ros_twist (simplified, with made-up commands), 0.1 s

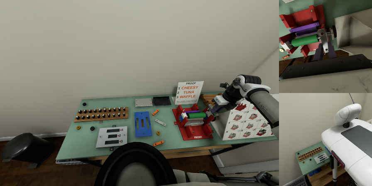R 521 -492 167, 1 -1 -100, 0 -100 1, 17. Base. Camera 249 -6 656, 68 -5 -73, -8 -100 0

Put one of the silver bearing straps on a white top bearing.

twist: {linear: {x: 0.005, y: 0.005, z: -0.015}, angular: {x: 0.00, y: 0.00, z: 0.00}}
gripper: {position: 0.009}
cmd_vel: {linear: {x: 0.000, y: 0.000}, angular: {z: 0.00}}
